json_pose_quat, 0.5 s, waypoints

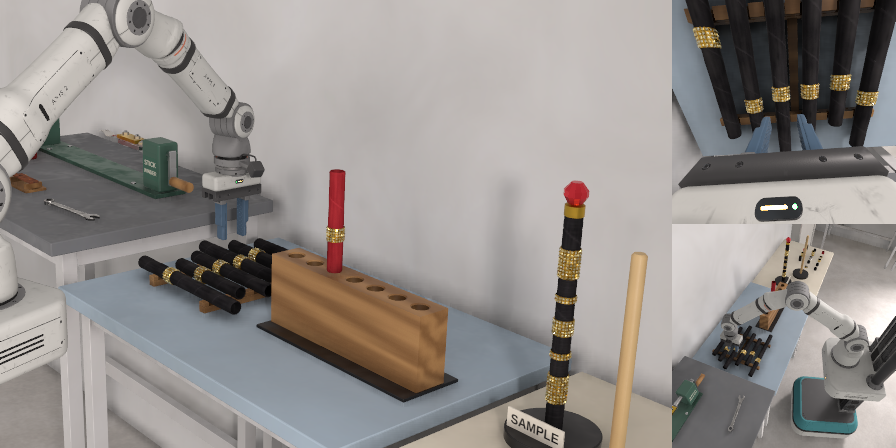R 691 -14 84, 0 -1 -100, -96 28 0, 37. Camera -929 -1235 720, 82 50 -29, 53 -85 3
{"arm": {"position": [0.691, -0.014, 0.084], "rotation": [0.003, 0.599, -0.801, 0.001], "gripper": 0.037}}

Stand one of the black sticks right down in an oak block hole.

{"arm": {"position": [0.694, -0.015, 0.048], "rotation": [0.003, 0.592, -0.806, 0.002]}}
